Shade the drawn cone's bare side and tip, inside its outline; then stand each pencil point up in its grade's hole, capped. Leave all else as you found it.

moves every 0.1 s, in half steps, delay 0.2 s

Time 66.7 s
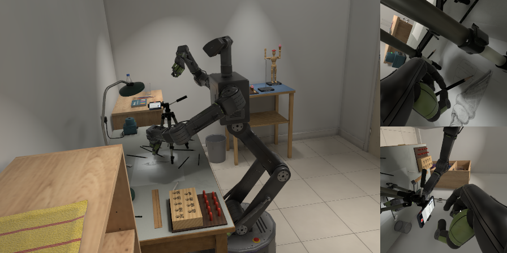C521 R465592728436570468541495409009t517529606i518564607m506544574r490540566l478539560e511613803 L429700680470595506478500402000t517464606i519448608m506455562r490457556l478458551e476636593

L448510493t502489495
L448512493
L461510494
L479512499
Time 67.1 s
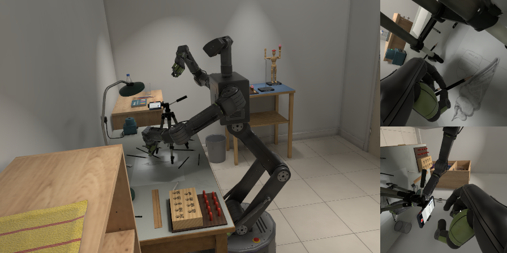C521 R465592728436570468541495409009t517529606i518564607m506544574r490540566l478539560e511613803 L420702680470595507478500402000t517464606i519448608m506455562r490457556l478458551e475638599

L496514505
L511512505
L523508502e501500489
L534502494
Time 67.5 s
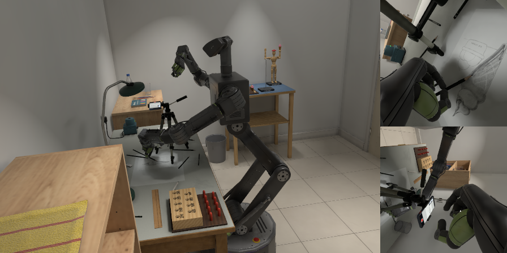C521 R465592728436570468541495409009t517529606i518564607m506544574r490540566l478539560e511613803 L418705680470595507478500402000t517464606i519448608m506455562r490457556l478458551e475640603

L543498490
L545498486
L544500488
L537500491
